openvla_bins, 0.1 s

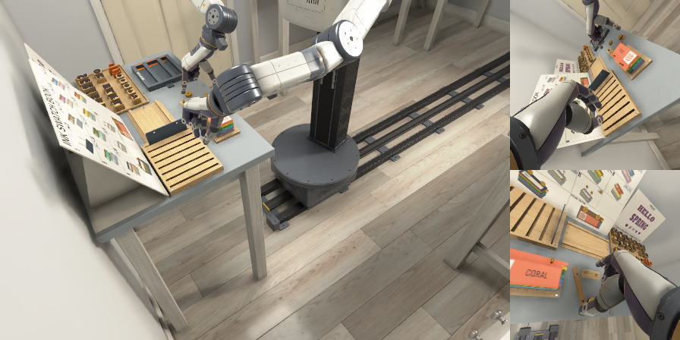R -181 -266 1089, 7 69 72, -97 20 -10, 63, tips 15 -7 124, 15 99 126, 6 44 75, -10 40 66, -21 39 60. L -125 -83 821, -26 72 64, 54 66 -53, 13, tips 15 -33 124, 24 -61 125, 6 -61 126, -10 -40 66, -21 -39 60. Base. Camera 1467, -6 -69 -72

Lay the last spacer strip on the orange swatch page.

129 128 129 129 140 142 120 128 130 125 128 127 128 128 128 128 128 128 128 128 128 128 128 128 128 128 128 128 35 128 128 128 128 128 128 128 128 128 128 128 128 128 128 128 128 128 128
